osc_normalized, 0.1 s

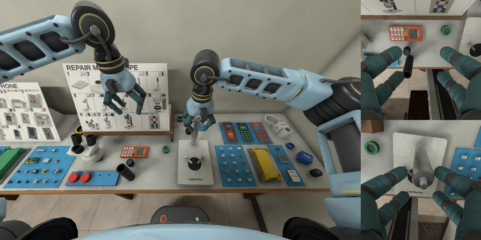R 411 -66 1006, 0 -3 -100, 11 -99 3, 32, tips 19 -24 131, 19 24 131, -19 24 131, -19 -24 131. L 423 169 1087, 0 0 -100, 0 -100 0, 45, tips 19 31 131, 19 -30 131, -19 -30 131, -19 30 131. Base. Head 0 50. Camera 131 1 1369, 64 0 -77, 0 -100 0

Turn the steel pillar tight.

[0.016, -0.025, -0.005, -0.010, -0.008, 0.345, 0.44, 0.000, 0.000, 0.000, 0.000, 0.000, 0.000, 0.000, 0.000, 0.000, 0.000, 0.000, 0.000, 0.000, 0.000, 0.000, 0.000, 0.000, 0.000, 0.20, 0.000, 0.000, 0.000, 0.000, 0.000, 0.000, 0.000, 0.000, 0.000, 0.000, 0.000, 0.000, 0.000, 0.000, 0.000, 0.000, 0.000]
